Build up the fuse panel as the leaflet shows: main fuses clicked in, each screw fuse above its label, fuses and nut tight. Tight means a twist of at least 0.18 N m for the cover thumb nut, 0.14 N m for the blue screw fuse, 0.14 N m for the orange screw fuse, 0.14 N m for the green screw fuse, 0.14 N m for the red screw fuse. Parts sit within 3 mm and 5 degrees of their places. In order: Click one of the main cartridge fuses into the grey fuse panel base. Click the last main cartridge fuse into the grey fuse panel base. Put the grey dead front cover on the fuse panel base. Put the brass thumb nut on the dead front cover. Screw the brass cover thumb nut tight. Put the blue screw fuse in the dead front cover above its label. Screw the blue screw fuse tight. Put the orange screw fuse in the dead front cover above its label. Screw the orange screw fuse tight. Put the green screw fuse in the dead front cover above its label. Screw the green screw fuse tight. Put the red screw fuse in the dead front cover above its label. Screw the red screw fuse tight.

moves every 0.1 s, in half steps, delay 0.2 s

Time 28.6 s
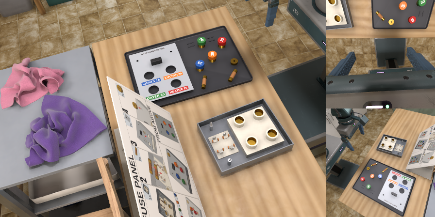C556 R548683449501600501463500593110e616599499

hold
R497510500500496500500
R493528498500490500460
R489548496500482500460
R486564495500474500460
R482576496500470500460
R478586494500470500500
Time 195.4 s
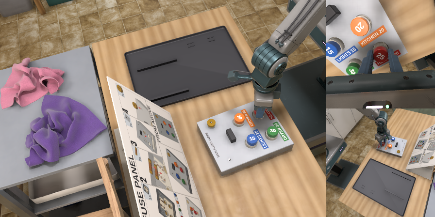C556 R549737399500600501535499594030e607628442

R501502502500618500500e535522470
R501502502500620500500
R500502500501620502500
R500502500500618500500
R500502503500618500500
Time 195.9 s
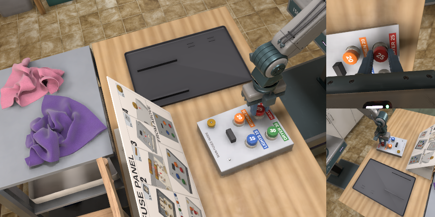C556 R549737399500600501600500510030e615633435

R500502500500594500500
R500502500500546500500
hold
hold
R500502500500500500514
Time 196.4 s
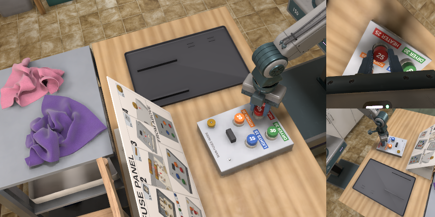C556 R549737399500600501585500448030e620637431

R500502500500500500510
hold
hold
R500500503500490500500
R500500503500450500500
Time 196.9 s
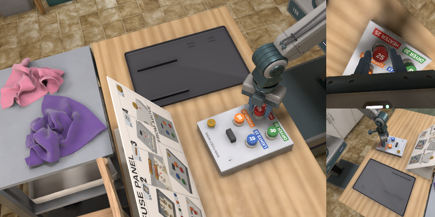C556 R549738399500600501585500447040e620637431

R500498500500406500500e481484515
R500498500500384500500
R500500500500380500500
R498500501500382500500
R500498500500382500500
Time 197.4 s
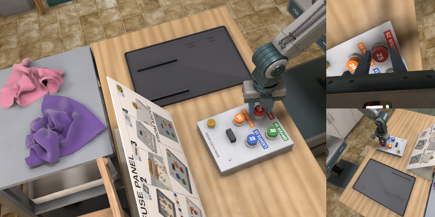C556 R549738399500600501597500526040e614633436

R502498499500380500500
R500500500500380500500
R498500501500382500500
R498500501502382499500e472490519
R500498500502380499500
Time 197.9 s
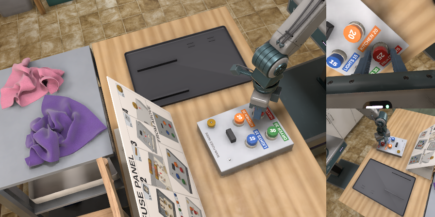C556 R549738399500600501519499598040e605627443

R502500499500380500500
R500500500500382500500
R498500501500382500500
R500498500500380500500
R501500502500380500500
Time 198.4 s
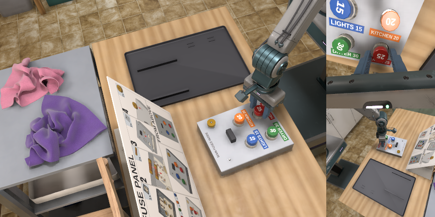C556 R549738399500600501420499560040e597625450

R500500500500382500500
R500500500502382499500e472500519
R500500500502380499500
R500500500500380500500
R498500501500382500500
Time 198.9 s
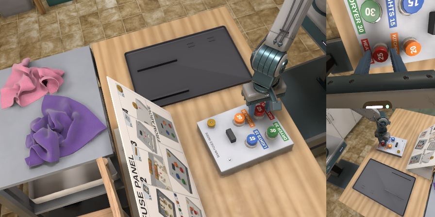C556 R549738399500600501412501453040e589625456

R501500502500382500500
R500500500500382500500
R500500500500382500500e472508519
R500500500500380500500
R500500500500380500500
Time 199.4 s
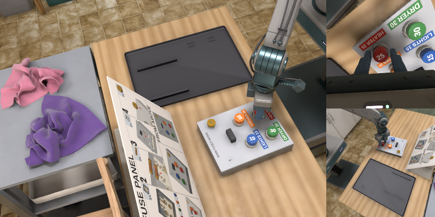C556 R549738399500600501503501400040e580626462

R498500501502382499500
R501500502502390499500
R500500500500430500500
hold
hold
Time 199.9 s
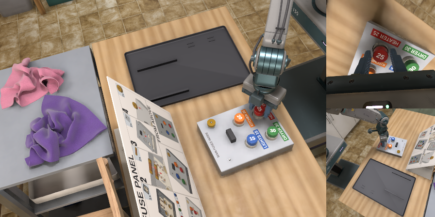C556 R549738399500600501584501447040e572629468

R500500500499500498500
hold
hold
R502500499500500500460
hold
